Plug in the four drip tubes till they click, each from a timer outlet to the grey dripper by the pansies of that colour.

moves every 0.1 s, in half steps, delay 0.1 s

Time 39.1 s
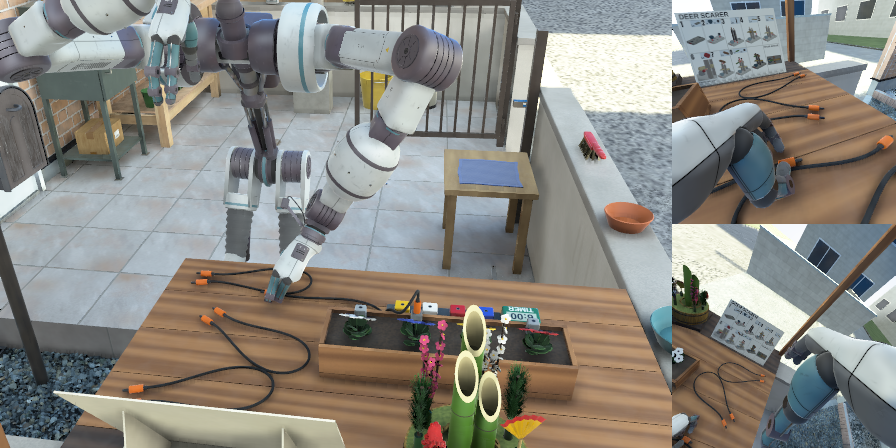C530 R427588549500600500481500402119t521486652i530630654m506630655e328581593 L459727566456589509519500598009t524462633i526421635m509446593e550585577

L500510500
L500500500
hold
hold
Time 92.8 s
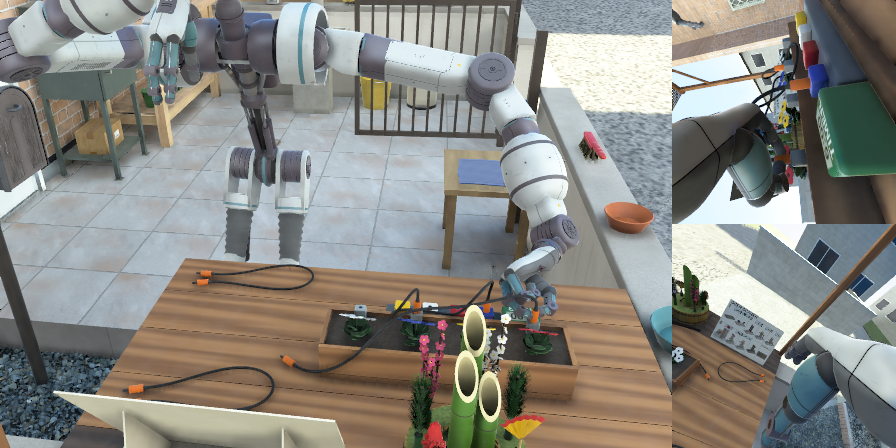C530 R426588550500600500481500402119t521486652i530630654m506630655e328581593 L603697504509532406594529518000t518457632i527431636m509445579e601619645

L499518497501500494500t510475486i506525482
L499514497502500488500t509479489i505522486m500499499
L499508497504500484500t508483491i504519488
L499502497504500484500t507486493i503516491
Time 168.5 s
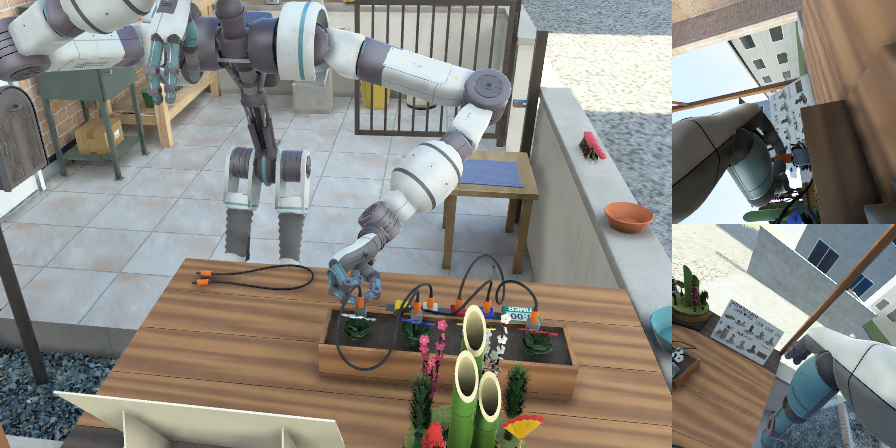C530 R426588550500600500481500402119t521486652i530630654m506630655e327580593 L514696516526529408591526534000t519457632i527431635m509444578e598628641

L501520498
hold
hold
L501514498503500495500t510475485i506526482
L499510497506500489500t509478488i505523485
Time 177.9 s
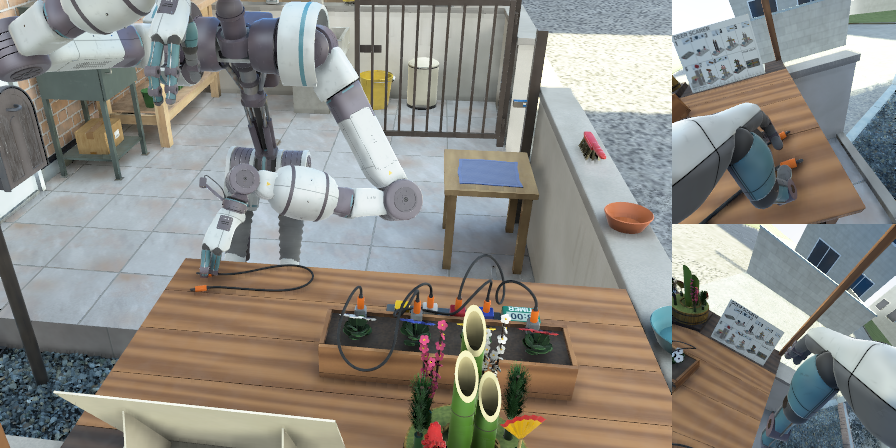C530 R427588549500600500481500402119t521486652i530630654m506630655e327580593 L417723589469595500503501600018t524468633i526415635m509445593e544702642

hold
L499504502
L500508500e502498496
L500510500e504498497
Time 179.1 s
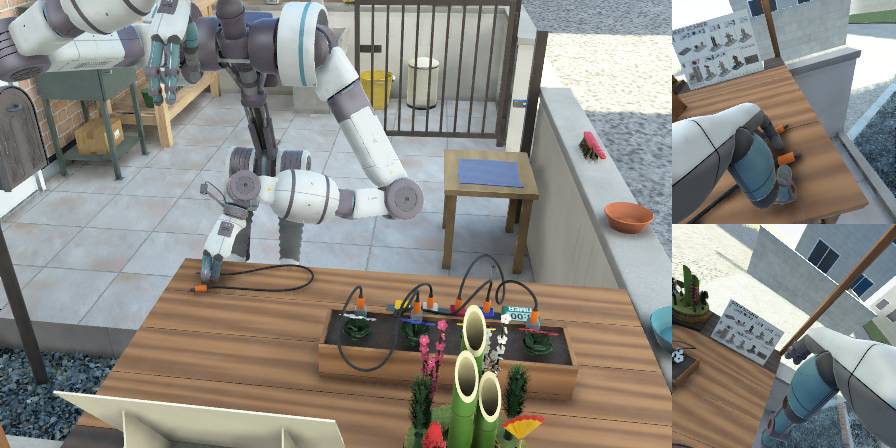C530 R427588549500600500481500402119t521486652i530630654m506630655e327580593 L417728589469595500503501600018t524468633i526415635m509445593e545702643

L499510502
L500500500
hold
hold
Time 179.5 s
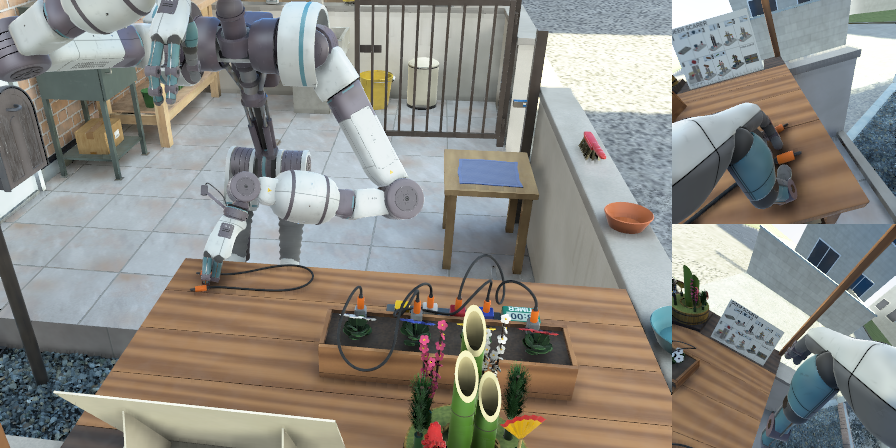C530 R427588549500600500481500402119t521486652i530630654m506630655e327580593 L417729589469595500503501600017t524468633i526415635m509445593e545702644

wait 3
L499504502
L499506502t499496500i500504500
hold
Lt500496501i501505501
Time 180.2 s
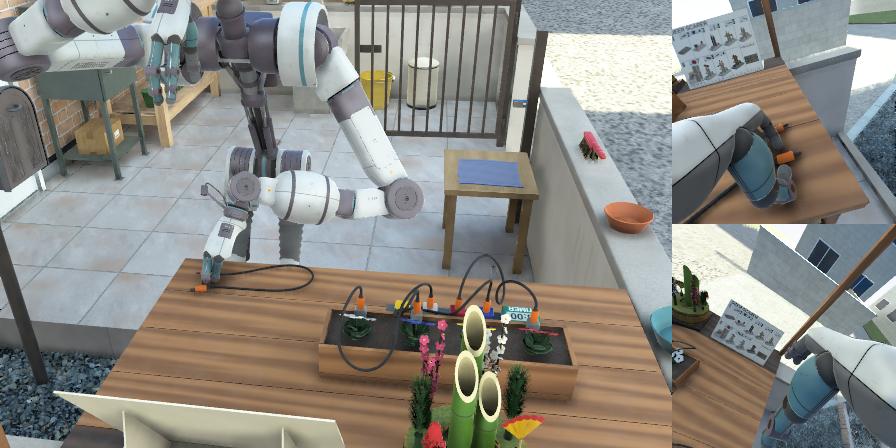C530 R427588549500600500481500402119t521486652i530630654m506630655e327580593 L417729589469595500503501600016t524467633i526417635m509445593e545702644

Li501505501
Li501505500
L501506498t500498500i500505500
Lt499497500i500505500
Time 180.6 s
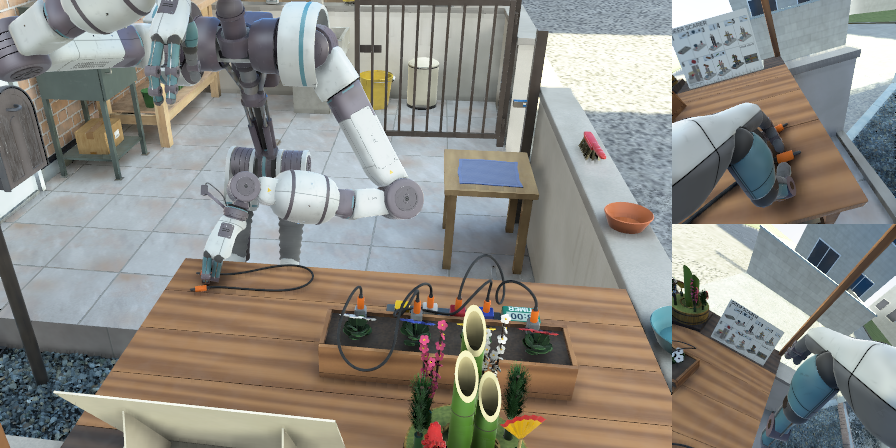C530 R427588549500600500481500402119t521486652i530630654m506630655e327580593 L417729589469595501503500600009t525464633i527423635m509445593e545702644

Li500505500
Lt499497501i500505500
Lt500496501i501505500
Lt500499500i500502499m500500499
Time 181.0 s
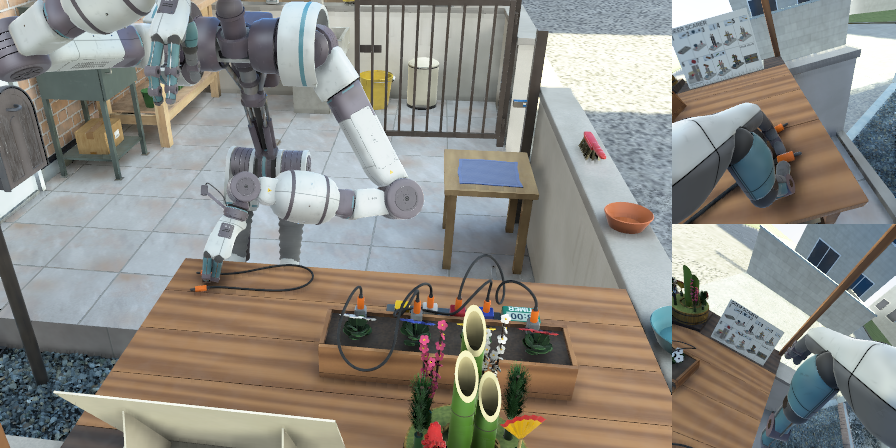C530 R427588549500600500481500402119t521486652i530630654m506630655e327580593 L417729589469595501503500600004t524461633i527429636m509445593e545702644

Lt500494497i501505496m500500496
Lt501490496i502509494
Lt501489496i502510494m500500496
Lt501488496i502511495m500500496
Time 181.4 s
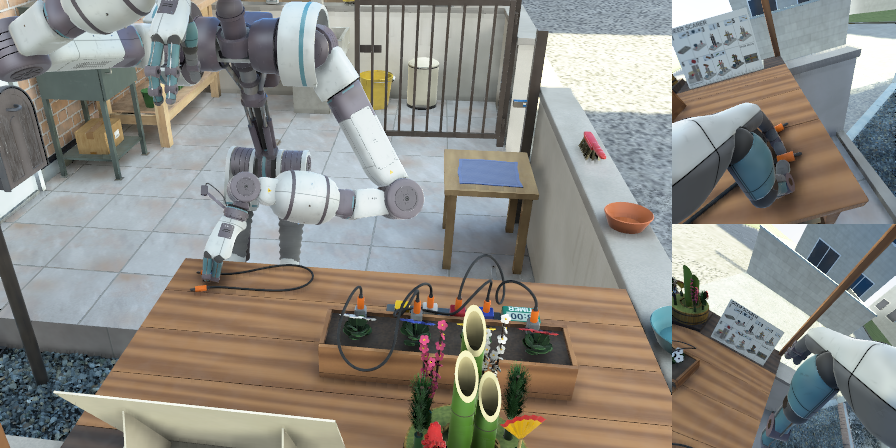C530 R427588549500600500481500402119t521486652i530630654m506630655e327580593 L417729589469595501503500600002t525460632i527431634m509445590e545702644

L501500498m500500496
L505478496500504500500m500500496
L511450492500512500500m500500496
L535422482500522500500t501490496i502510495m500500496e552446451
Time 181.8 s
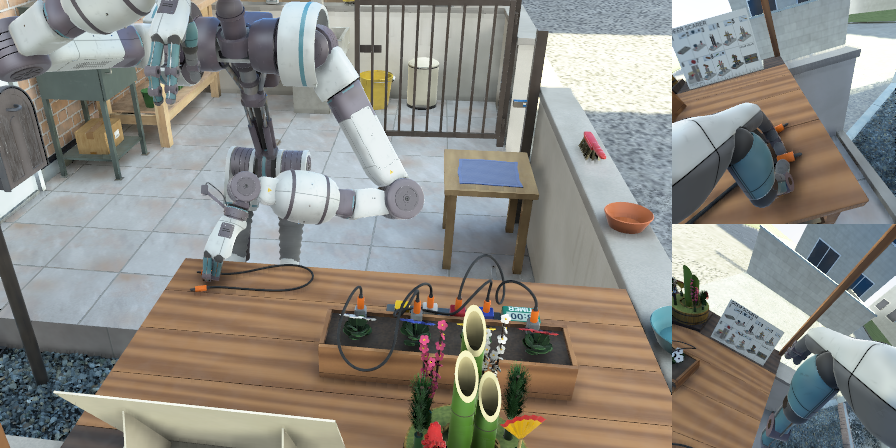C530 R427588549500600500481500402119t521486652i530630654m506630655e327580593 L417728589469595501504500600001t524459632i527431635m509445585e545701643

L558408472500530500500t501491496i502509495m500500496e586412442
L579410463500536500500t502490496i502510495e612384449
L593422459500538500500t502489495i502511494m500499498e624364464
L602436455500536496500e621354479
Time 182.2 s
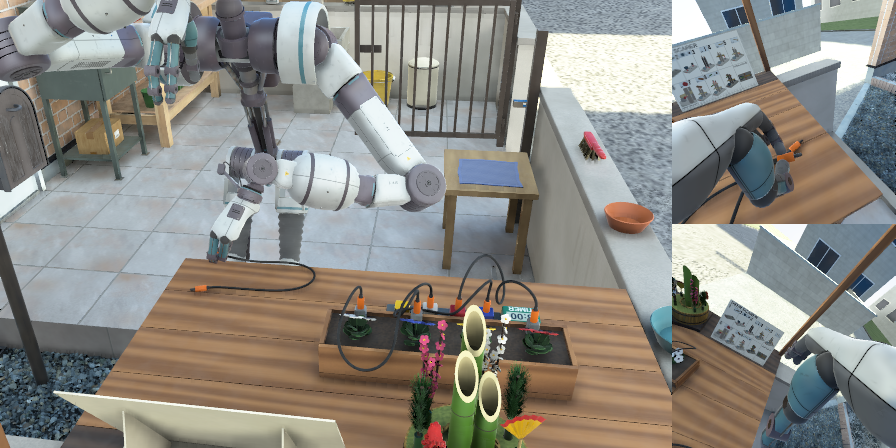C530 R427588549500600500481500402119t521486652i530630654m506630655e327580593 L428710584470595506524501597001t524459632i528431635m509445580e561685632

L605442452497536489500t502487495i502513494e605352491
L605450452490534481500e586362501
L607460453482532474500e570376508
L608468451478530470500
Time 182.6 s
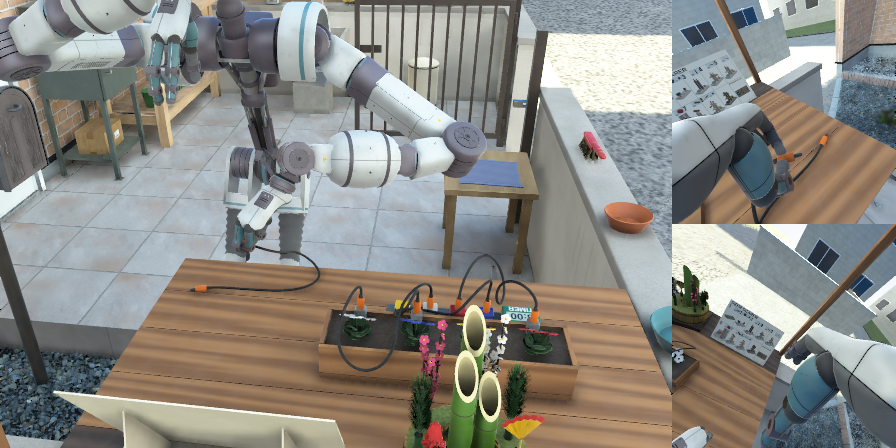C530 R427588549500600500481500402119t521486652i530630654m506630655e327580593 L450697574481598509549502587001t524459633i527431636m509444579e583655629

L610472452476530469500t502491496i502509495m500500499
L609474454471528469500t501494498i501506497
L608482456467526469500
L608488456462524468500t501492497i501508496
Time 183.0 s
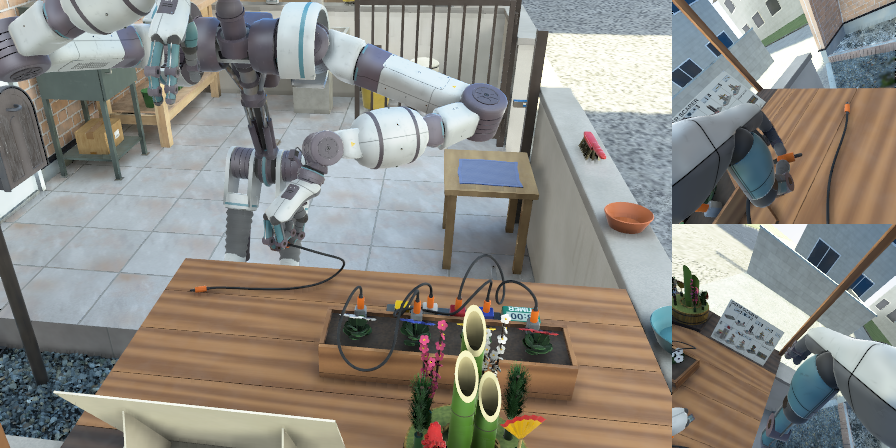C530 R427588549500600500481500402119t521486652i530630654m506630655e327580593 L474691563504600491568504573002t524459633i527431636m509444578e595632635

L607492458461520468500t501493497i501507496
L604496458460518469500t501491497
L601500459459516471500t501493497
L598506462459510471500
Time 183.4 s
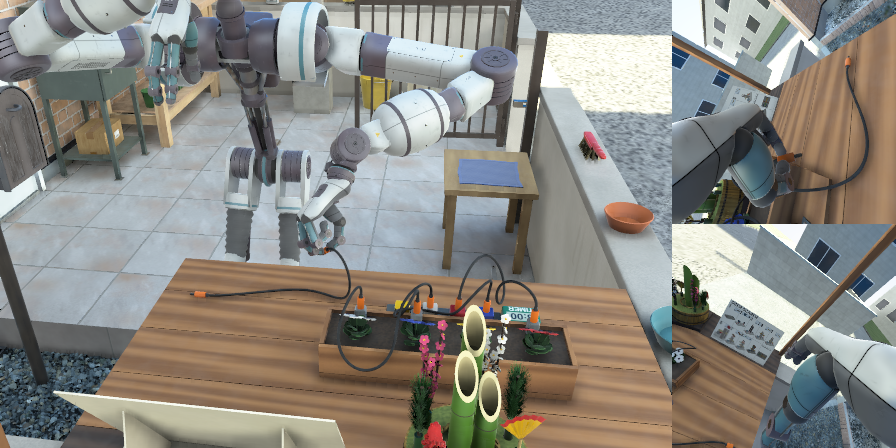C530 R427588549500600500481500402119t521486652i530630654m506630655e327580593 L498688552522589461580506560002t524460633i527431636m509444578e602611645

L592512463460504474500t502491496i502508495
L589518466460500474500t502490496i502509495
L586520467460500474500t502489495i502510494
L582528467459500475500t502487494i502512493
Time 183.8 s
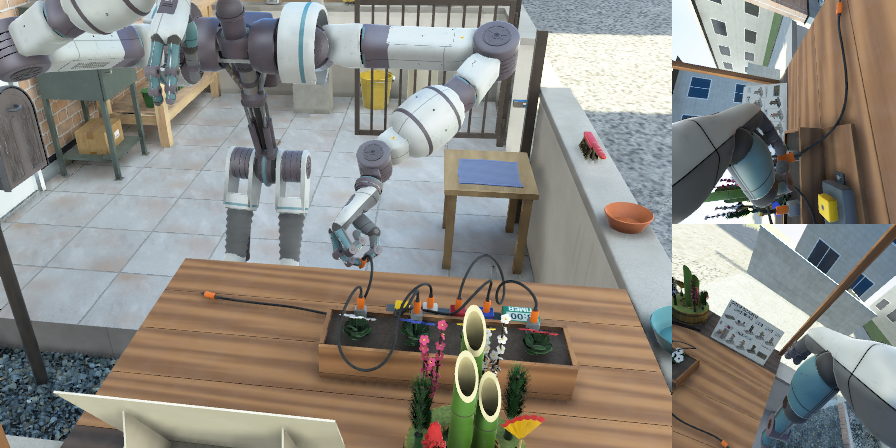C530 R427588549500600500481500402119t521486652i530630654m506630655e327580593 L519690542536568436584507554002t524459633i528431636m509444578e603599650

L576536468459500475500
L563540475464500478500
L544538481473500483500
L527528487483500489500t502488495i502511494
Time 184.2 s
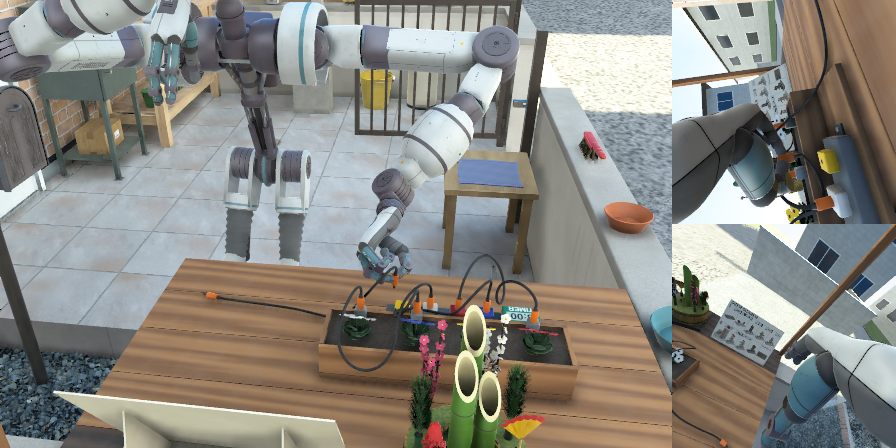C530 R427588549500600500481500402119t521486652i530630654m506630655e327580593 L535696535544540420585508551001t524459633i527431636m509444578e603604650

L512516495492498494500t502489496i502510495
Lt502493498i501506497
L499500502498500499500t502494498
L500500500
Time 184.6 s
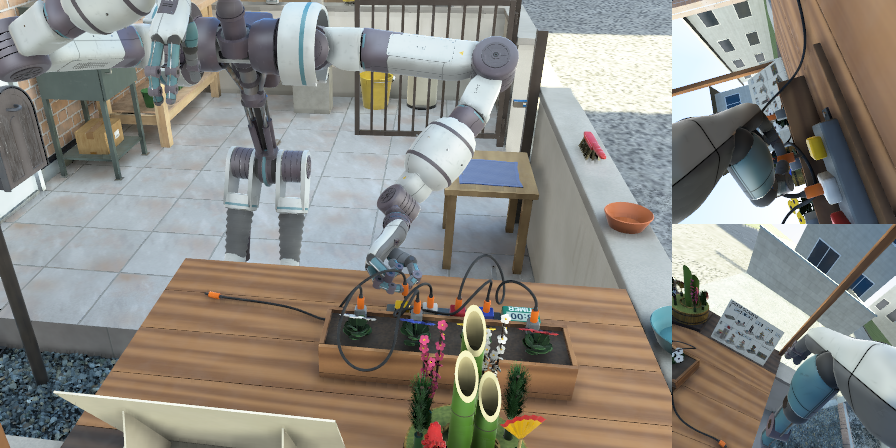C530 R427588549500600500481500402119t521486652i530630654m506630655e327580593 L539699533547531417586507551001t524459633i527431636m509444578e603609649

Li501506497
hold
hold
hold
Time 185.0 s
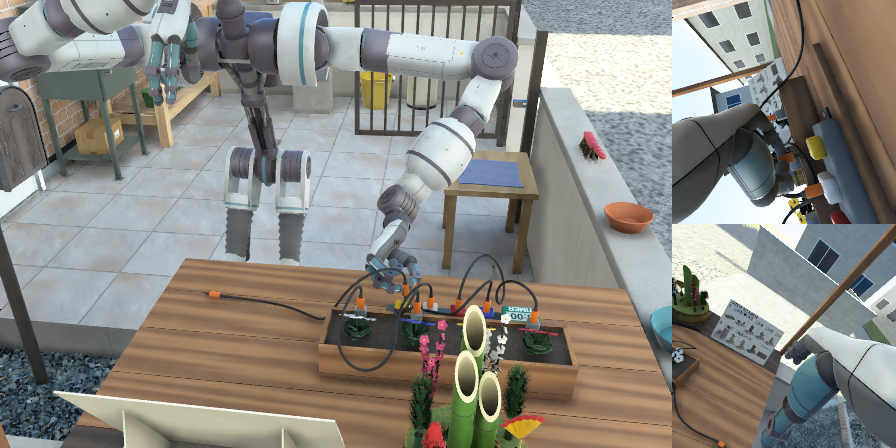C530 R427588549500600500481500402119t521486652i530630654m506630655e327580593 L539699533547531417586507551002t524460634i527431636m509444578e603609649

L497506501502500501500
L495512502504500502500
L495514502504500502500
L497510501504500502500
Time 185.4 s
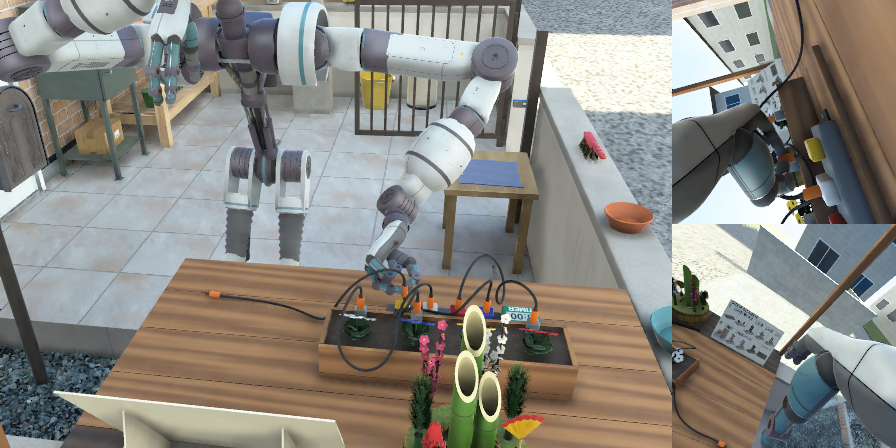C530 R427588549500600500481500402119t521486652i530630654m506630655e327580593 L539700533546532417586507551002t524460634i527431636m509444578e603610649

L500508500
L500506500
L500508500
L500506500
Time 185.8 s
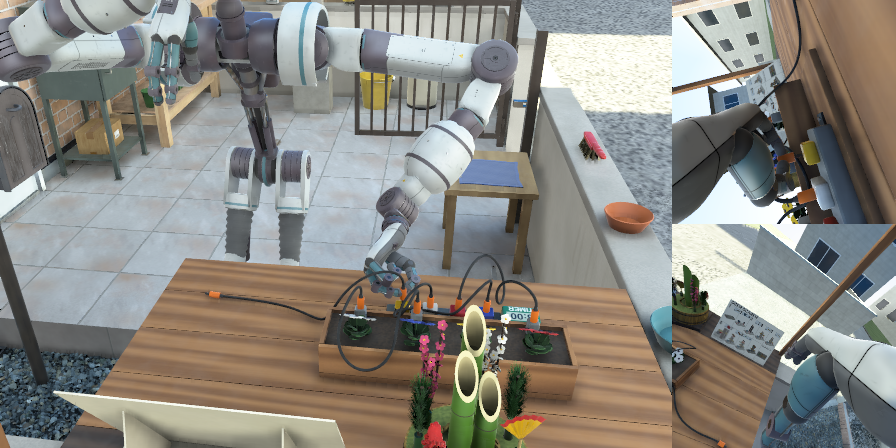C530 R427588549500600500481500402119t521486652i530630654m506630655e327580593 L538702533546534418586507551002t524460634i527431636m509444578e603611649

L500506500
L500506500t502492497
Lt502491496i501508496
Lt503490496i502509495
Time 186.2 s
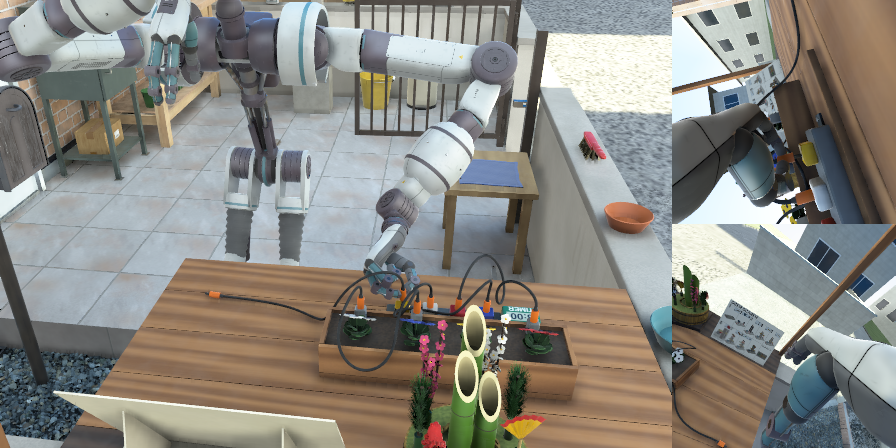C530 R427588549500600500481500402119t521486652i530630654m506630655e327580593 L538703533546533418586507551002t524459633i527431636m509444578e603612649

Lt503489495i502510494
Lt503488495i502511494
Lt503487494i502512493
L502500501
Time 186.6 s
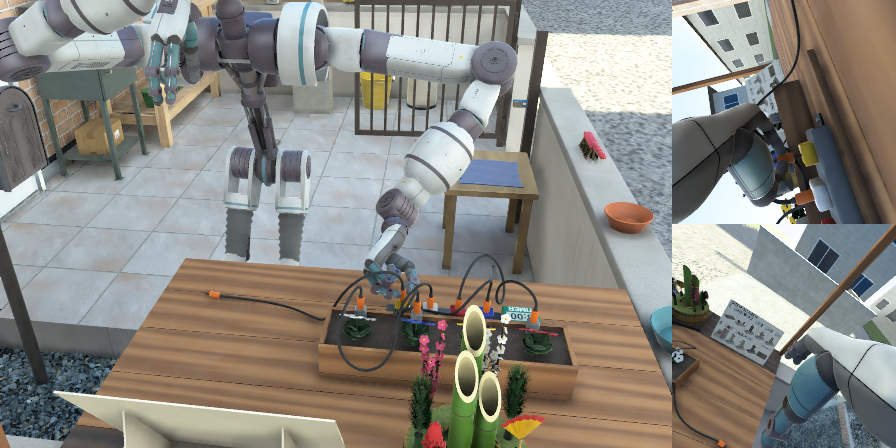C530 R427588549500600500481500402119t521486652i530630654m506630655e327580593 L538703533546534418586507551001t524459633i527431636m509444578e603612649

L502494501
L501494498499500502500
L500496496t503490496i502509496
L501502498501500503500t502494498i501505498
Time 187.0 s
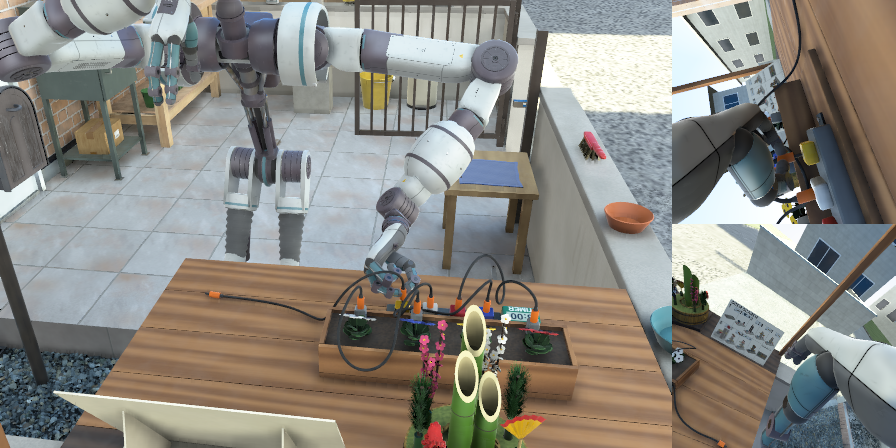C530 R427588549500600500481500402119t521486652i530630654m506630655e327580593 L538702533546534418586508551001t524459633i527431636m509444578e603611649

L500506500
L500506500i501506497
L500506500
L500504500
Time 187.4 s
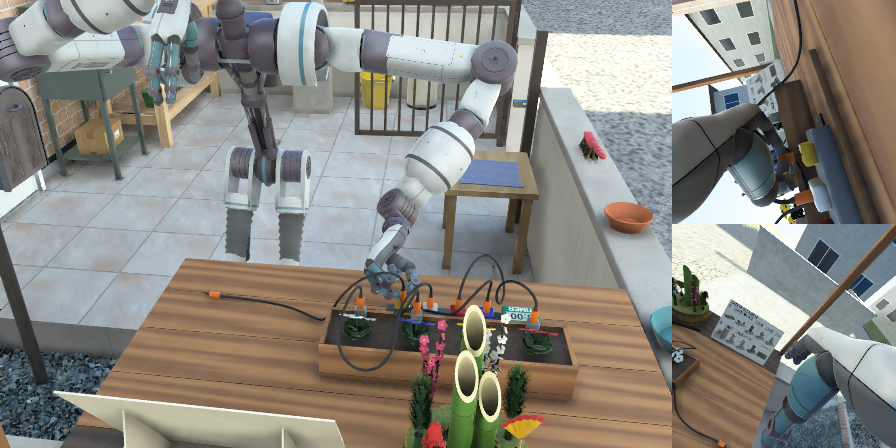C530 R427588549500600500481500402119t521486652i530630654m506630655e327580593 L538703533545535418586509551002t525459633i527431636m509444578e603611649

hold
Lt502493497i501507496
Lt502492496i502508495
Lt502488495i502511494m500500501
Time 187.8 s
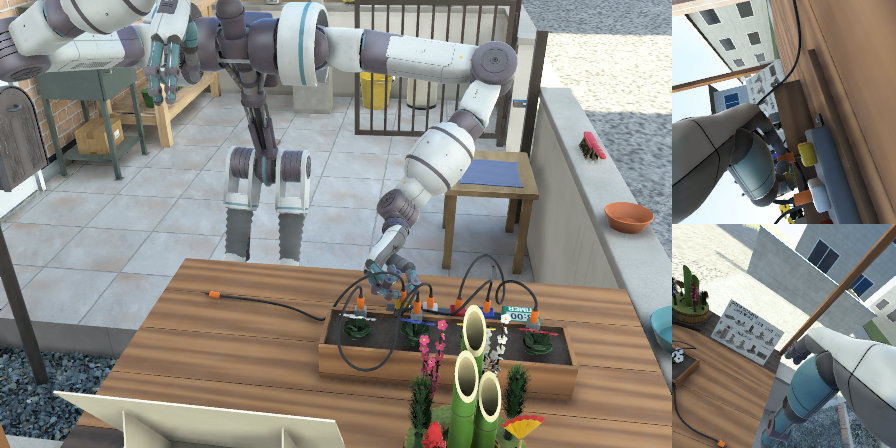C530 R427588549500600500481500402119t521486652i530630654m506630655e327580593 L538704533546535418586509551002t525459633i527431636m509444578e603612649

Lt503481490i504518489m500501502
Lt505472484i506525482
L500506500496500503500t504474486i505523484
L500510500494500506500t505472483i506525482m500499499
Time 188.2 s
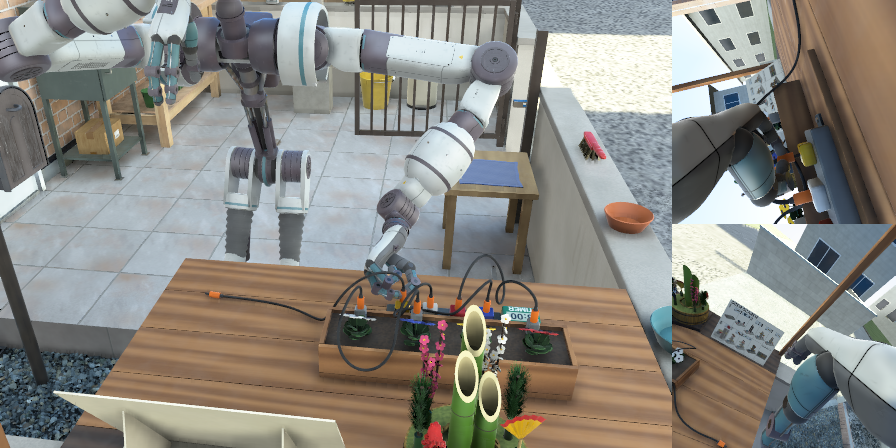C530 R427588549500600500481500402119t521486652i530630654m506630655e327580593 L538704533546535418586509551000t525459633i527432635m509445580e603612649

L500514500496500507500t505470482i506526481
L498518499496500507500
L498520499495500509500
L499518497495500509500
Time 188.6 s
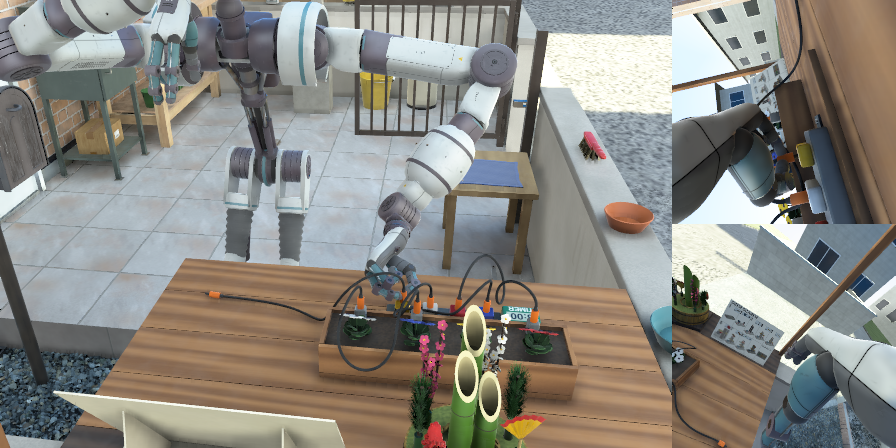C530 R427588550500600500481500402119t521486652i530630654m506630655e327580593 L538705533544534417585514551000t523458633i527432636m509444579e602614649

L501522498495500509500
L500524500495500509500t506471482i506527480
L500528500496500507500
L501528498496500507500
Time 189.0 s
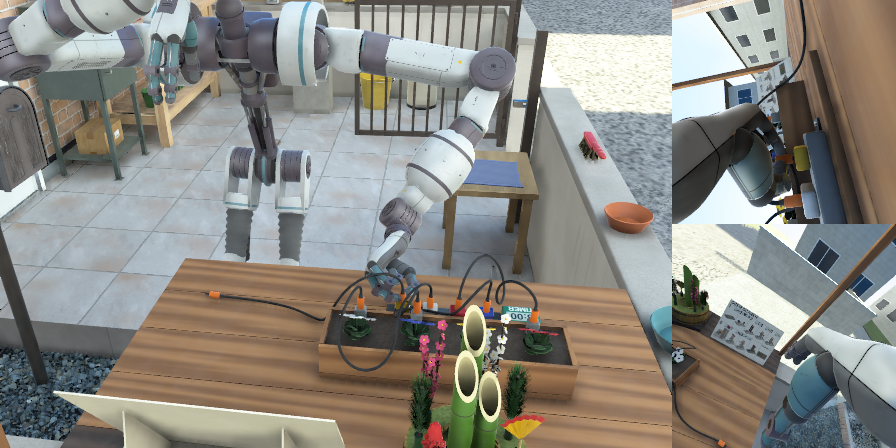C530 R426588550500600500481500402119t521486652i530630654m506630655e327580593 L538706533542533415584521550000t520458633i527431636m509444579e602616649

L501526498
L501524498501500503500
hold
hold
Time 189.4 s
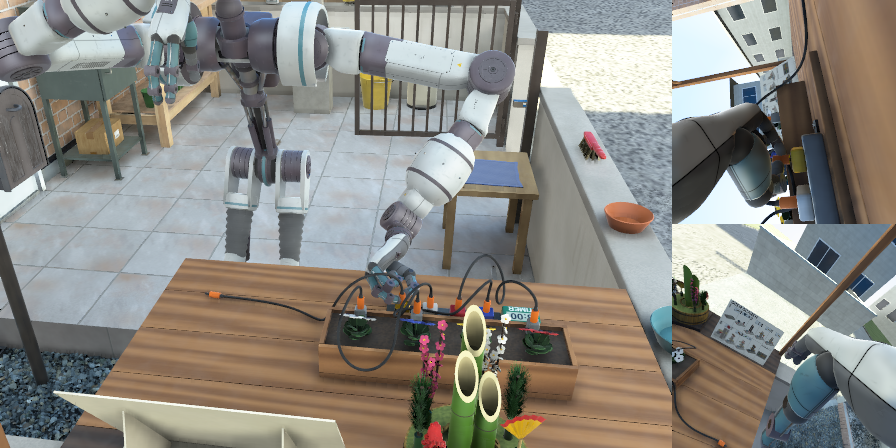C530 R426588550500600500481500402119t521486652i530630654m506630655e327580593 L538707533541533415583525550000t515456632i528432636m509444579e602617648

hold
L504522497500500500500
L505522498
L505522498501500503500
hold
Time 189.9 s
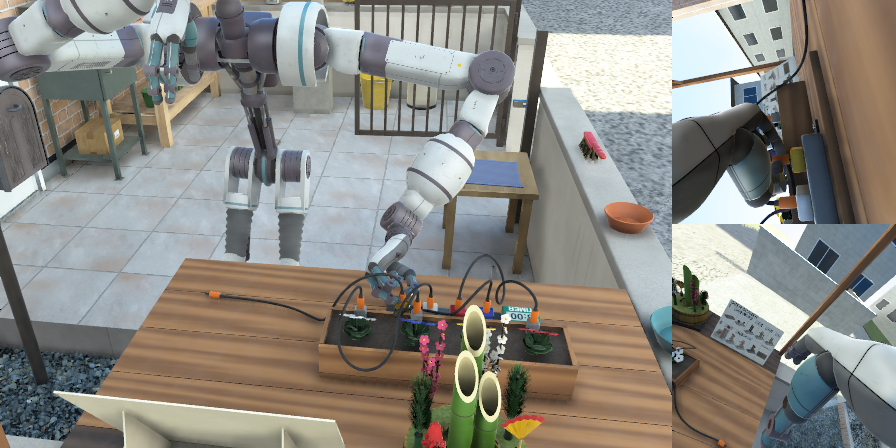C530 R426588550500600500481500402119t521486652i530630654m506630655e327580593 L538708533541533415583525549000t515456632i528431636m509444579e602618648

L504524500500500500500
L505524503
hold
L504524505502500501500
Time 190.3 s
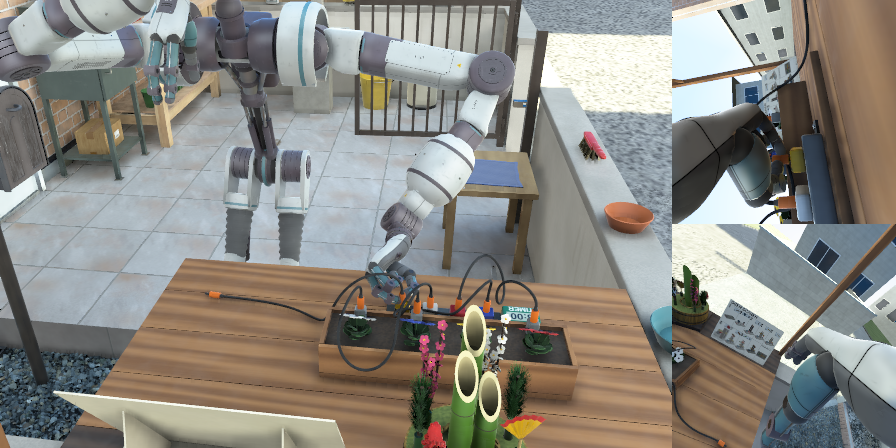C530 R426588550500600500481500402119t521486652i530630654m506630655e327580593 L538708533540533414583526549000t515456632i528431636m509444579e602618648

hold
L504524505499500502500
L505526503
hold
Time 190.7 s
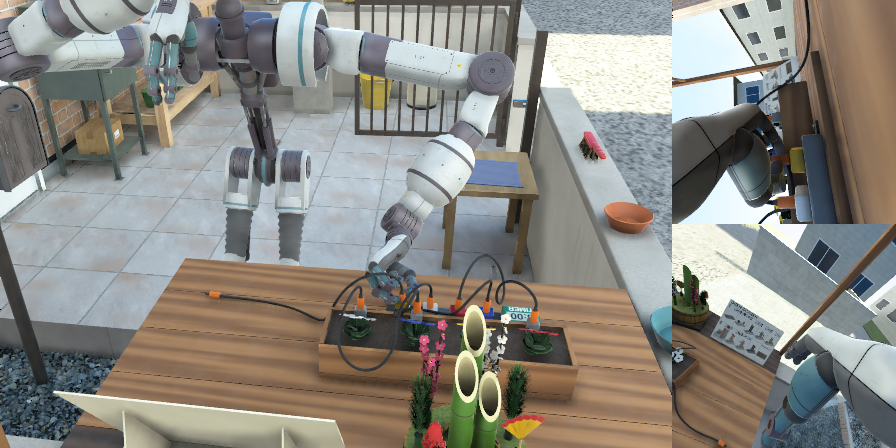C530 R426588550500600500481500402119t521486652i530630654m506630655e327580593 L538708533540532414583528549000t514455631i528431636m509444579e602618648

L506526501
hold
L506526501502500501500
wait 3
L507526499
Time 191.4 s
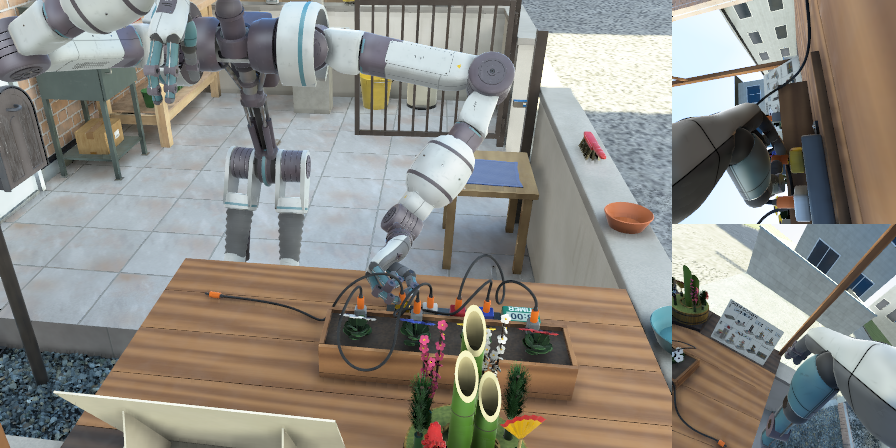C530 R426588550500600500481500402119t521486652i530630654m506630655e327580593 L538708533540532414582529549000t514455631i528431636m509444579e602618648

L510526499
L510526499500500500500
L512528499
L511528501502500501500
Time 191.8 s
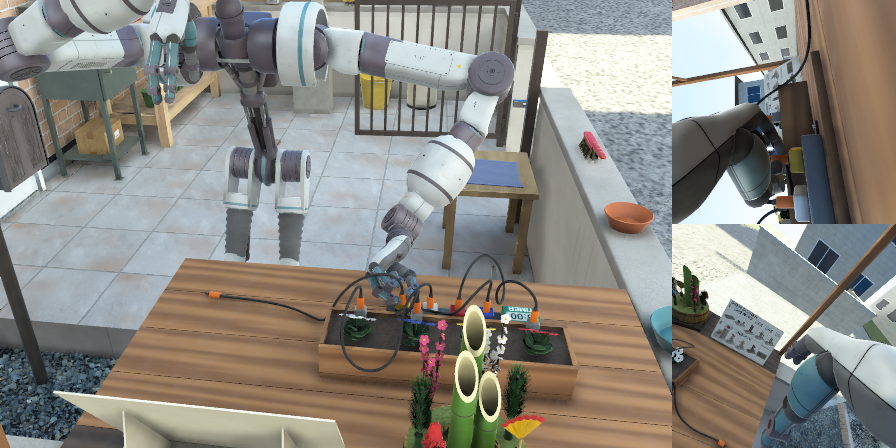C530 R426588550500600499481500402119t521486652i530630654m506630655e327580593 L538708533540532414582529549000t514455631i528431636m509444579e602619648

L510528503502500501500t514475486
L507522504
L509522505500500500500
L508522506
